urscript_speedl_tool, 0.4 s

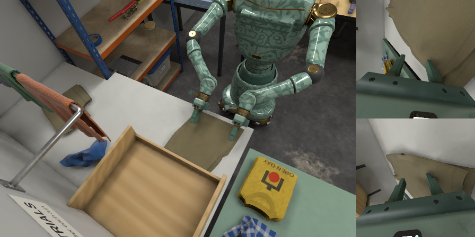R -33 958 571, -43 57 -70, 30 82 49, 53. L 154 957 455, -43 57 -71, 30 82 48, 54. Base. Camera 999, -11 85 52, 99 12 0

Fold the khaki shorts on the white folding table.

speedl(in_tool([0.000, -0.009, -0.006, 0.00, 0.01, -0.01]), a=5) # right
rq_move(127) # right
speedl(in_tool([0.000, -0.006, -0.003, 0.00, 0.00, 0.00]), a=5) # left
rq_move(128) # left
set_base([0.000, 0.000, 0.000])
